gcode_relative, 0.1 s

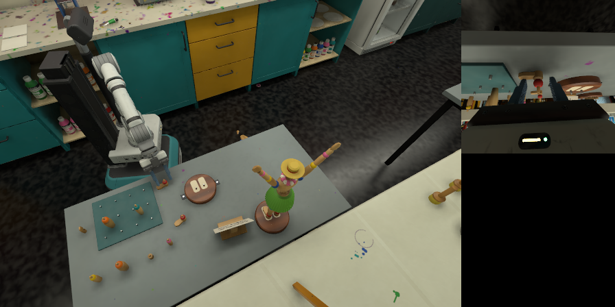R 296 -498 750, 29 -62 -73, 89 45 -2, 47. Base. Camera 525 -1020 1662, 7 57 -82, 99 -11 1

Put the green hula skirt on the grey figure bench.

G91 G1 X-1.7 Y3.9 Z4.4
